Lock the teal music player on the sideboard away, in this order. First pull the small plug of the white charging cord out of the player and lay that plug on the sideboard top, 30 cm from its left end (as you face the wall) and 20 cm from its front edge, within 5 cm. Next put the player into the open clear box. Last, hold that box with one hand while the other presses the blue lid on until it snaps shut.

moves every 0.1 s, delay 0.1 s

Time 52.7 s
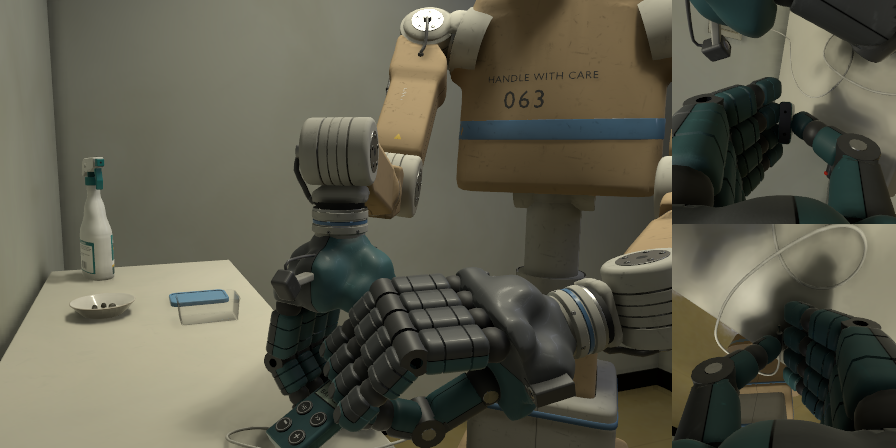C509 R502571402500600500414500551000t500483680i543510684m514510684r486510684l457510684e523518481 L507554365404528492525593528008t500521680i543487684m514487684r486487684l457487684e619517437

Rt500504499i500498499m500498499r500498499l500498499
Rt500504498i500497499m500497499r500497499l500497499
hold
hold
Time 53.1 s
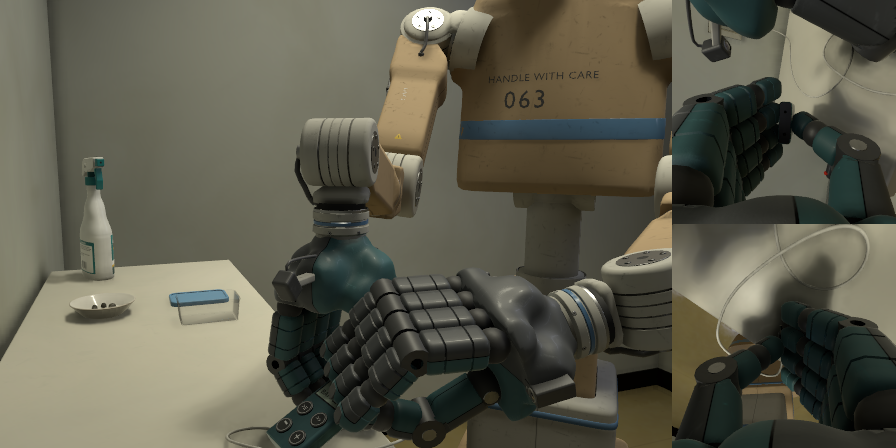C509 R502571401500600500414500551000t500487680i543507683m514507683r486507683l457507683e523518481 L507554365404528492524593528008t500521680i543487684m514487684r486487684l457487684e619517437

Rt500503499
R500500502
R497500503500501500500
R492500504500502500500
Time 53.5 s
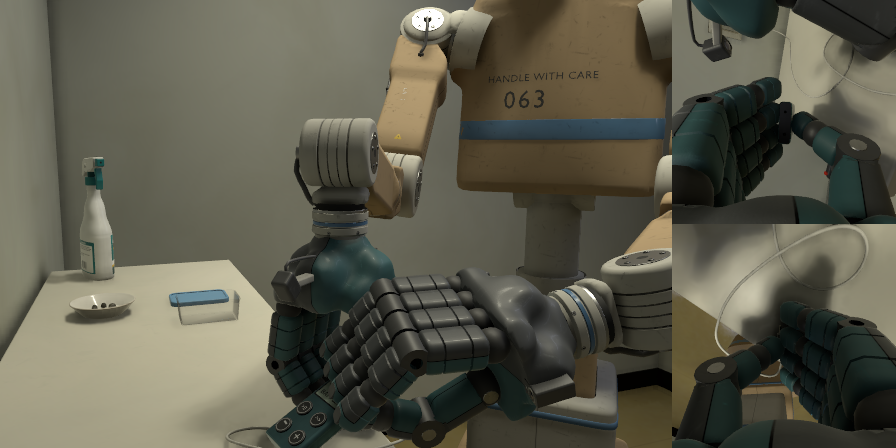C509 R502571402500600500414500551000t500487679i543506683m514506683r486506683l457506683e523518481 L507554365404528492524593528008t500521680i543487684m514487684r486487684l457487684e619517437

R485500505500504500500
R481500506500505500500
R477500507500506500500
R475500508500506500500
